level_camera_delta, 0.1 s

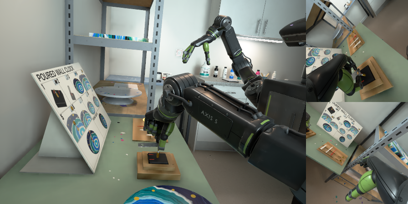R 221 31 1039, 0 100 0, -100 0 -9, 96, tips 15 -12 123, 21 106 124, 4 106 125, -13 107 122, -28 104 102. L 38 270 562, -17 99 -1, 13 1 -99, 10, tips 18 -29 107, 18 -64 108, 6 -45 63, -10 -43 56, -22 -42 51. Base. Camera 1181, 2 24 97, 100 -9 0

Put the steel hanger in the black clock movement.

R500500500 L500505499499499501490t500496498i501506497m500500500r500500500l500500500 B500500500
